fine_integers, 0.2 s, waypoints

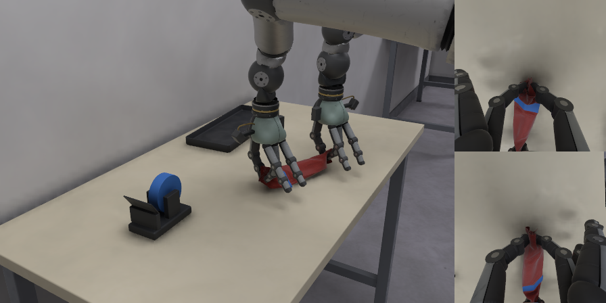R 545 -93 41, 1 -1 -100, -99 15 -2, 0, tips 0 -9 145, 23 92 138, 0 9 147, -23 87 141. L 586 105 41, 0 0 -100, 99 -15 0, 0, tips 0 7 146, 23 -100 131, 0 -10 148, -23 -99 132. Base. Camera -31 864 510, 64 -66 -39, -72 -69 -2
54508,-9326,4134,-20396,23792,-218,0,0,-869,14548,2303,9154,13803,0,894,14711,-2303,8691,14132,58609,10475,4062,23809,20473,42,0,0,741,14596,2303,-10017,13141,0,-1008,14813,-2303,-9919,13224,0,0,0

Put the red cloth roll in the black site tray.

53725,-9251,5034,-20392,23810,-206,0,0,1445,13285,2303,8573,14191,0,-2487,12632,-2303,8934,13936,57839,10648,4961,23809,20476,43,0,0,-1724,13191,2303,-9356,13701,0,2503,12611,-2303,-9364,13680,2,3,-3
